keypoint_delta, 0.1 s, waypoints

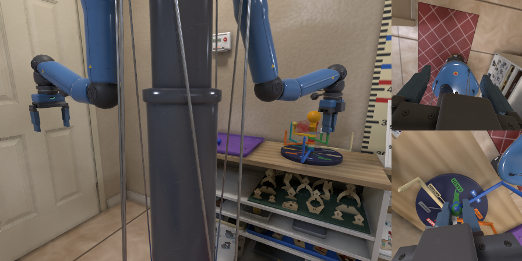R 553 189 881, 0 100 0, -87 0 -49, 23. L -553 154 817, -3 100 2, 52 0 85, 94. Base. Camera 339, 0 21 98, 100 1 0

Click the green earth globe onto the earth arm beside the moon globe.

R503510500478500489518500511 L501499501500500499500500498
